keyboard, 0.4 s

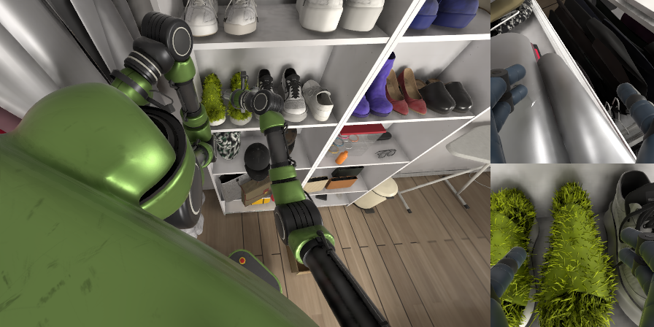R -18 448 632, -7 44 90, 100 0 8, 98, tips 0 -58 146, 12 57 147, -12 57 147. L -283 310 279, -51 80 -32, -17 -46 -87, 95, tips 0 57 146, 12 -55 147, -12 -55 147. Camera 1808, 0 84 54, 100 0 0

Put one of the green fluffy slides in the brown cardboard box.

R> a4 f24 w32 k3 e1
